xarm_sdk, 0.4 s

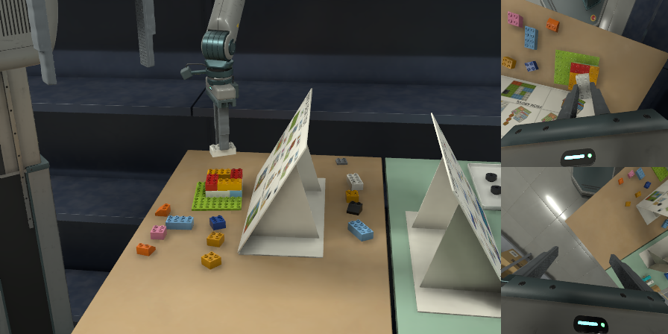R 713 -5 1376, 0 0 -100, 0 100 0, 128. L 159 517 962, 0 0 -100, -95 30 0, 28. Base. Camera 1545 -321 1604, -76 51 -40, 56 83 -2
right.set_servo_cartesian([713.4, -5.2, 1375.7, -179.9, -0.1, 180.0])
right.set_gripper_position(850)
left.set_servo_cartesian([159.1, 516.7, 961.8, 179.8, -0.1, -107.5])
left.set_gripper_position(185)
base.move(0.0, 0.0, 0.0)

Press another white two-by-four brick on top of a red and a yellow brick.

right.set_servo_cartesian([713.4, -5.3, 1375.7, -179.9, -0.1, 180.0])
left.set_servo_cartesian([180.1, 485.9, 909.8, 180.0, -0.1, -124.5])
left.set_gripper_position(0)
base.move(0.0, 0.1, 0.0)
